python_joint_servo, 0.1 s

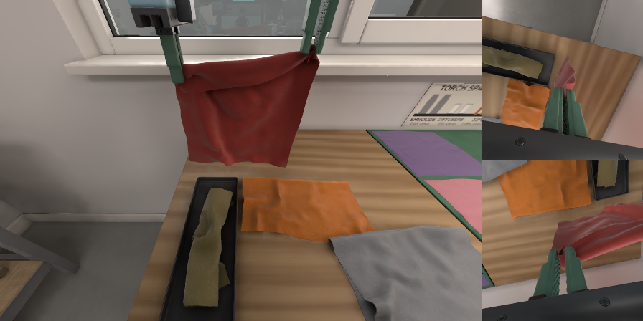R joints 163 11 -94 49 116 -114 43, 582 -119 1108, 1 1 -100, 0 100 1, 10. L joints 158 14 -91 58 112 -111 -43, 588 118 1059, 0 1 -100, 100 0 0, 4. Torso joints 243. Base. Head 0 42. Camera 246 0 1149, 74 0 -67, 0 -100 0
right.servo_j([2.844, 0.193, -1.637, 0.857, 2.028, -1.995, 0.751])
right.gripper.move(0.010)
left.servo_j([2.749, 0.252, -1.590, 1.011, 1.958, -1.939, -0.745])
left.gripper.move(0.004)
torso.move(0.243)
base.move(0.000, 0.000, 0.000)
head.move(-0.002, 0.733)

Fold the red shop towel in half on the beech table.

right.servo_j([2.837, 0.235, -1.645, 0.934, 2.039, -1.967, 0.780])
right.gripper.move(0.005)
left.servo_j([2.733, 0.263, -1.586, 1.057, 1.957, -1.919, -0.714])
left.gripper.move(0.000)
